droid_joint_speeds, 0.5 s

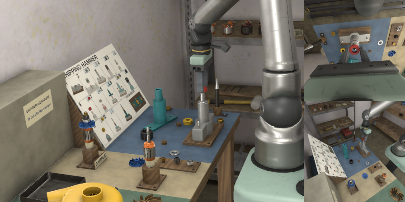R joints 71 4 35 123 -3 53 -34, 336 -228 184, 0 0 -100, 0 100 0, 33. Torso joints 516. Camera -136 1357 757, 36 -86 -35, -93 -36 -7

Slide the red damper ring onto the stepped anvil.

[-0.03, 0.09, -0.02, 0.07, -0.07, -0.14, 0.06, 0.79, 0.000]
